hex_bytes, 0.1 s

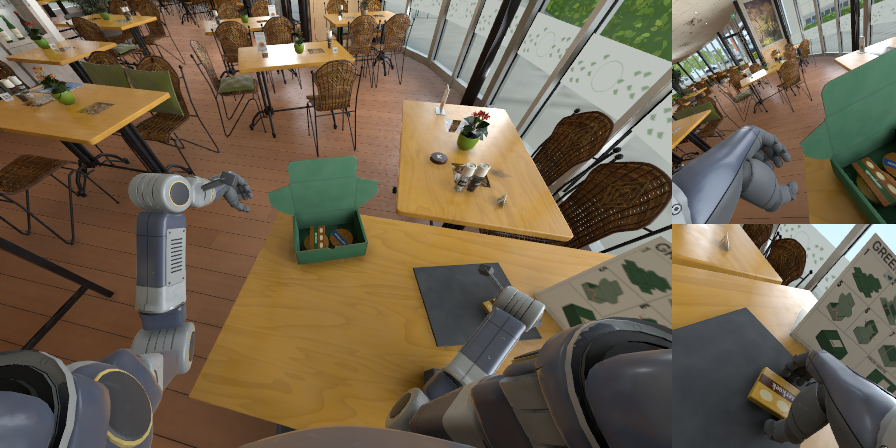R 477 674 197, 0 100 0, 96 0 28, 64, tips 15 7 124, 21 87 126, 4 85 125, -13 87 122, -27 84 111. L -247 448 433, 26 95 17, 12 15 -98, 28, tips 15 -25 124, 21 -68 125, 4 -69 125, -13 -69 121, -28 -71 109. Base. Head -3 52. Camera 697, 0 78 62, 100 0 0

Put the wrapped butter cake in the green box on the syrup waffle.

8008008008008008006A68008108008007F18008007EE8008007E4800800800800800800800800800800B41800800800800800800800800800800800800800800800800800800800800
